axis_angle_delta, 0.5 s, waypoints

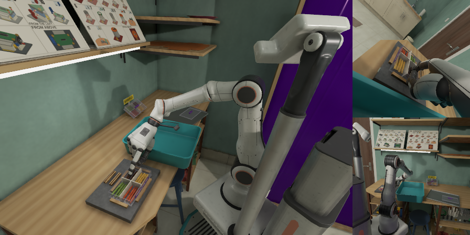R 422 347 39, 11 19 -98, -42 90 13, 0, tips 46 111 134, 39 156 172, 8 57 91, -14 54 84, -31 53 78. Base. Camera -177 585 652, 69 -52 -49, -58 -81 4

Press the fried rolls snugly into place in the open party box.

position: 0.0 0.0 1.6; rotation: 0.32 -0.95 -0.01 3.3; thumb: 0.0 0.0 0.0; index: 0.1 -0.2 0.1; middle: 0.0 0.0 0.0; ring: 0.0 0.0 0.0; little: 0.0 0.0 0.0
